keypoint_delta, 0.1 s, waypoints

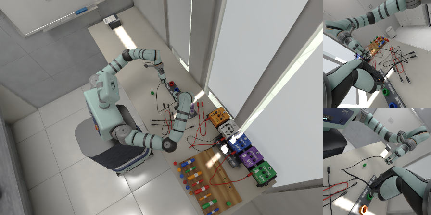R -5 1256 639, 0 100 0, -50 -1 86, 6, tips 12 30 104, 18 47 106, 3 49 105. L -98 1257 795, 0 100 0, -51 0 86, 6, tips 13 -29 105, 18 -46 106, 3 -48 106. Base. Camera 1509, -8 90 42, 100 8 0

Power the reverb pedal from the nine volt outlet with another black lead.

R501500500496501505502501495t502514495i499491497m500495497 L501500500502500495496500505t501486495i499507497m500505498 B504419500
